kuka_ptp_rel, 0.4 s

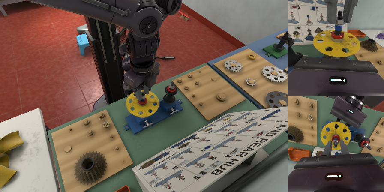R joints 88 17 -113 96 -67 -4 -28, 425 -40 186, 0 0 -100, -29 96 0, 27. L joints 6 13 -83 74 61 -6 29, 423 -40 99, 94 -25 -21, -26 -97 0, 24. Torso joints 899. Base. Camera 746 -216 653, -53 30 -80, 49 87 0

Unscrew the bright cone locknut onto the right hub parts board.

R: PTP_REL {A1 -5.41, A2 1.89, A3 6.87, A4 -1.15, A5 -5.12, A6 -4.22, A7 43.01}
L: PTP_REL {A1 0.00, A2 0.03, A3 0.00, A4 0.05, A5 0.00, A6 -0.01, A7 -0.01}
L: GRIP(0.2)
